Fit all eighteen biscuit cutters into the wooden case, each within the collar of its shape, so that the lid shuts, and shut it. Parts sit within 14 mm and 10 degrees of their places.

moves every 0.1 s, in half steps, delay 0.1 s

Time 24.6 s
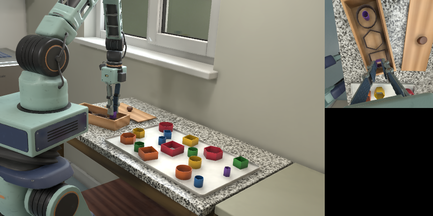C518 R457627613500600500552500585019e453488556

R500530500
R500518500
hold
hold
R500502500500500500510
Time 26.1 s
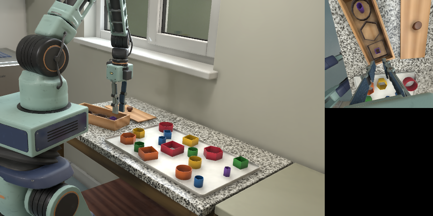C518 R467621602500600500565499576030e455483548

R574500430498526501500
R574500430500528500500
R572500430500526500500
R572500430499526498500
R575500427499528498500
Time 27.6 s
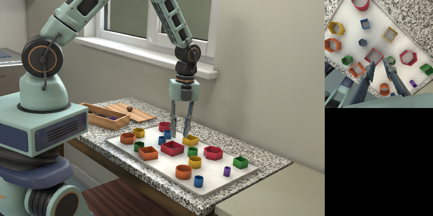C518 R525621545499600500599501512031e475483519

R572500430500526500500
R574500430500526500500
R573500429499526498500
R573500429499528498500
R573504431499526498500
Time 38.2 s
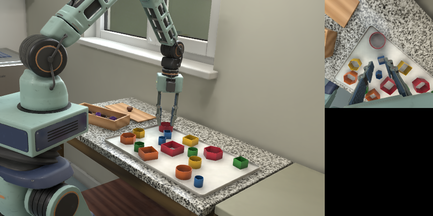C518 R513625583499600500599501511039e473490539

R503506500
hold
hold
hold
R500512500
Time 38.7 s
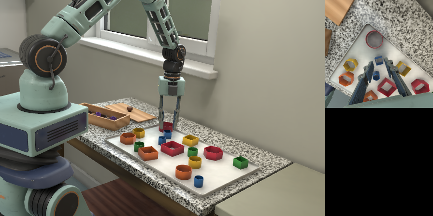C518 R515627583500600500599500511039e475491540

R500522500
R500528500
R500526500
R500516500
hold
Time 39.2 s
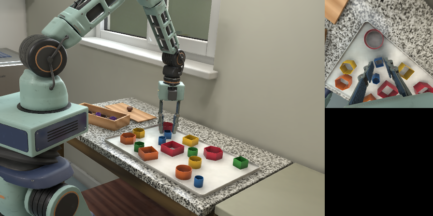C518 R515632583500600500599500511039e477494542

hold
R500500500500500500485
hold
hold
hold
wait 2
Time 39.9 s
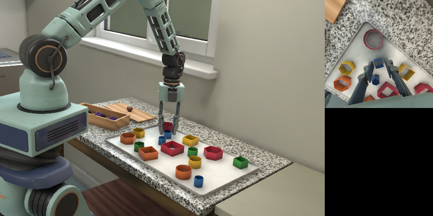C518 R515633583500600500599500511038e477495542

hold
hold
R500496500
R500476500500500500495
R496452501500498500500
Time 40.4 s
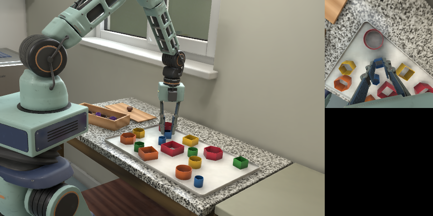C518 R515631583500600500599500511027e476493541

R485434507500484500500
R470432514500470500500
R449450527498464501500
R430474535498464501500
R421490540500464500500
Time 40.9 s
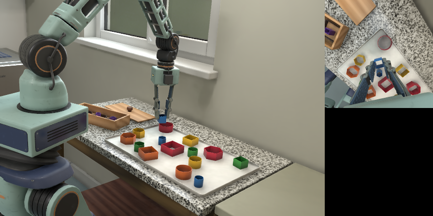C518 R506617587500600500595500532027e469485537

R418498539500464500500
R420500541500464500500
R421500543501464502500
R420500541501464502500
R420500538500464500500
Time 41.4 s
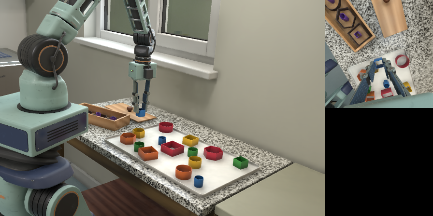C518 R484616598500600500578500563027e462483542

R420500541500464500500
R421502540500466503500
R423508538500470503500
R429514536500476500500
R451518528502488499500
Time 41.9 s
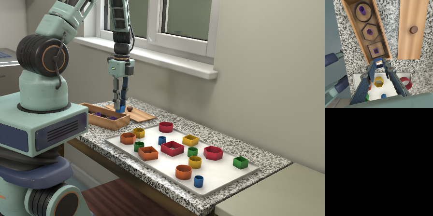C518 R463618609500600500555501584027e456483548

R474520516
R491516508
R497508503
hold
hold
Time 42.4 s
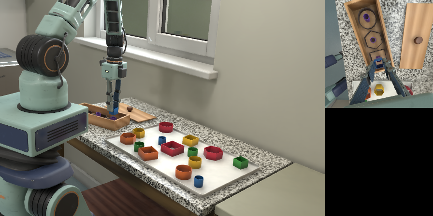C518 R457621613500600500552500585027e453486553

hold
R500512500
R498522501
R498532501
R500536500
R502538499
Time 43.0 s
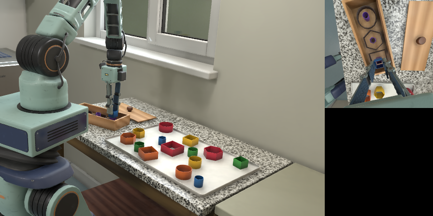C518 R457626613500600500552500585027e454488556

R500530500500500500500
R500518500
hold
hold
R500500500500500500510
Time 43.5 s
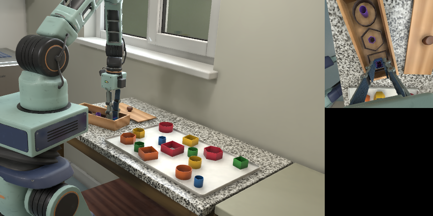C518 R457632613500600500552500585027e455492559

R500500500500500500505
hold
hold
R500488500
R500464500
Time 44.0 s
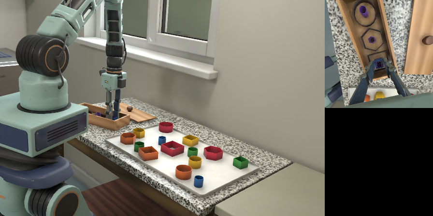C518 R457632613500600500552500585032e455492559

R512450490500508500500
R533452470500522500500
R552466454500532500506
R562482446500534500500
R563494442498534501500
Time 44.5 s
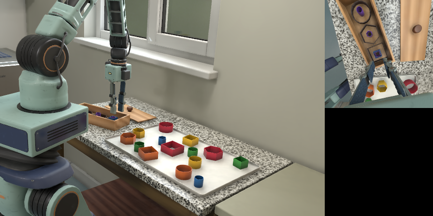C518 R464621607500600500564500577033e455484550

R565500441498534501500
R568500441500536500500
R566500442499536498500
R565500443499534498500
R566502442500534500500
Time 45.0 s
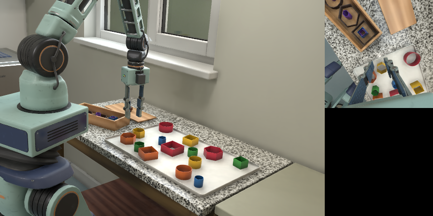C518 R481621591500600500585500552038e460481541

R566500442500534500500
R566500442500534500500
R565506443499534498500
R565514443497534500500
R556520451498532501500
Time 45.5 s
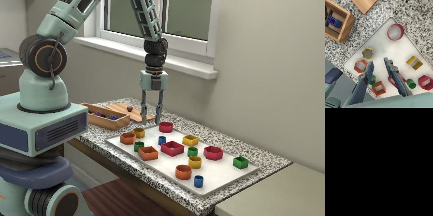C518 R499621575500600500598500522038e465481534

R542526463500526500500
R526524478500516497500
R512514493499506498500
R503506500500502500500
hold
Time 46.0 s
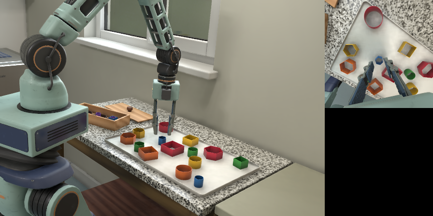C518 R509627566500600500600500502038e472484532

hold
hold
R500512500500498500500
R500522500
R500528500
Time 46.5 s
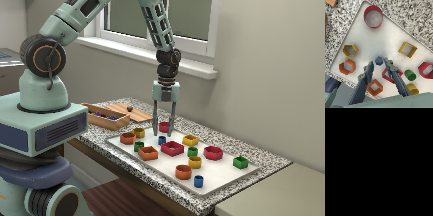C518 R509629566500600500600500503038e472485533

R500526500
R500516500
hold
hold
hold
R500500500500500500486
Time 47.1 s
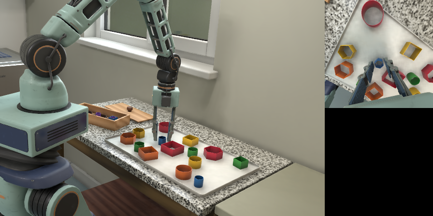C518 R509633566500600500600500503038e475488535

hold
hold
hold
R500488500500500500495
R500464500
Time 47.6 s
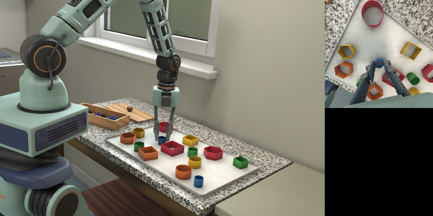C518 R509633566500600500600500503027e475488535

R493442504
R480430514
R463440531
R442462546497502500500
R428484557
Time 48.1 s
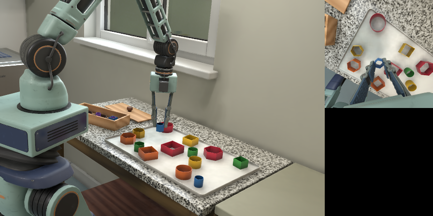C518 R505619570500600501600500503027e466480531

R423494561
R423498561501502502500
R424500558
R424502558
R425502560500502500500
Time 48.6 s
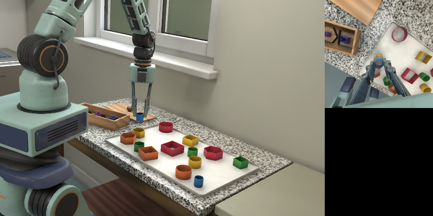C518 R485616586500600500600500501027e455478539

R425500560
R425500560
R423500561501502502500
R425500560
R425500560
